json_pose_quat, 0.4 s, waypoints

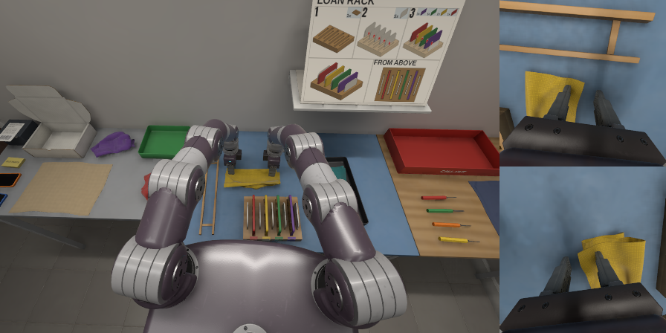R 558 -54 814, -7 0 -100, -100 0 7, 46. L 554 131 814, -7 0 -100, 100 0 -7, 44. Base. Head 5 57. Camera 12 6 1679, 54 4 -84, 8 -100 0
{"right": {"position": [0.558, -0.054, 0.814], "rotation": [0.022, 0.705, -0.708, -0.025], "gripper": 0.046}, "left": {"position": [0.554, 0.131, 0.814], "rotation": [0.025, -0.707, -0.706, 0.023], "gripper": 0.044}, "base": [0.000, 0.000, 0.000], "head": [0.080, 0.998]}

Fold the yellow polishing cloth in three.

{"right": {"position": [0.553, -0.054, 0.811], "rotation": [0.026, 0.707, -0.706, -0.026], "gripper": 0.032}, "left": {"position": [0.549, 0.131, 0.811], "rotation": [0.031, -0.710, -0.703, 0.031], "gripper": 0.032}, "head": [0.081, 0.998]}
